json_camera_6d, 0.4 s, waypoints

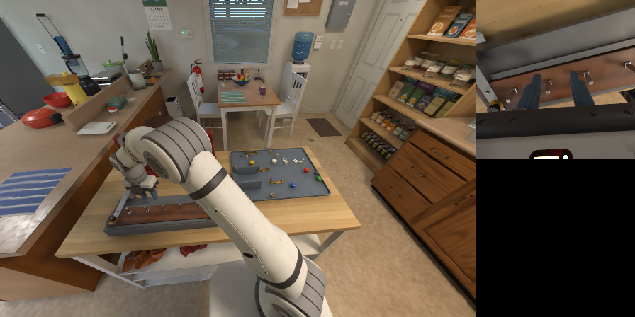R -384 166 692, -1 73 68, 100 6 -5, 40. Base. Camera 731, 0 -73 -68
{"arm": {"position": [-0.384, 0.166, 0.692], "rotation": [0.081, -0.679, 0.729, 0.997, 0.061, -0.054], "gripper": 0.040}, "base": [0.000, 0.000, 0.000]}

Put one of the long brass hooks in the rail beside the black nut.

{"arm": {"position": [-0.242, 0.117, 0.745], "rotation": [0.366, -0.633, 0.682, 0.930, 0.252, -0.266], "gripper": 0.040}, "base": [0.000, 0.000, 0.000]}
